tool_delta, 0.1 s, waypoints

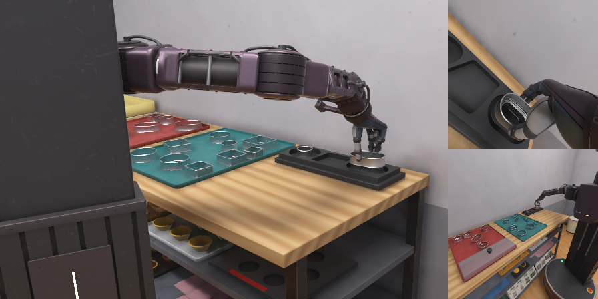R 333 363 1102, 4 100 -4, 75 0 66, 50, tips 13 8 105, 20 70 105, 5 70 106, -8 36 47, -18 35 43. Base. Camera 428, -2 29 96, 100 5 0

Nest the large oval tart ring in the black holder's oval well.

R499500504500501499486t500513499i499494500m500494499r499501500l500500500 B500500500
